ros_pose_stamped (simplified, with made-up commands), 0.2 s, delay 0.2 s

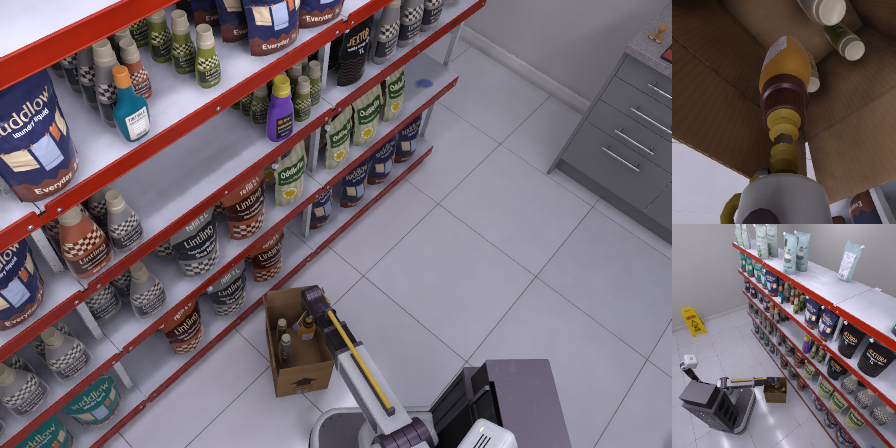R 289 -539 361, 0 0 -100, 94 -35 0, 0. Camera 436 368 2390, -11 -55 -83, -99 5 10
pose: {position: {x: 0.2888, y: -0.5391, z: 0.3613}, orientation: {x: 0.822, y: 0.570, z: 0.000, w: 0.001}}
gripper: {position: 0.0000}

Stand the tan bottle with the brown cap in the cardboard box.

pose: {position: {x: 0.2888, y: -0.5390, z: 0.2553}, orientation: {x: 0.822, y: 0.570, z: 0.000, w: 0.000}}
